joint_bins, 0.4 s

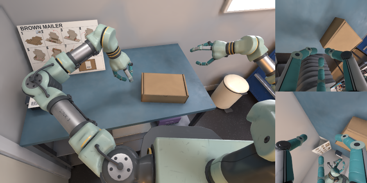R joints 77 44 -60 89 -104 68 41, 646 -142 1005, 44 67 -59, -89 43 -17, 86, tips 0 -51 147, 44 25 147, -44 25 146. L joints 94 54 -79 103 -103 106 -11, 474 224 973, -3 -37 -93, 89 -44 15, 26, tips 0 21 147, 18 -10 147, -18 -10 147. Torso joints 281. Base. Camera -24 192 1544, 59 -2 -81, 2 -100 4

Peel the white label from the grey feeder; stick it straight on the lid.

127 131 129 133 128 128 130 155 128 128 128 128 128 128 128 128 128 129 129 129 133 128 128 132 46 128 128 128 128 128 128 128 128 128 128 105 107 140
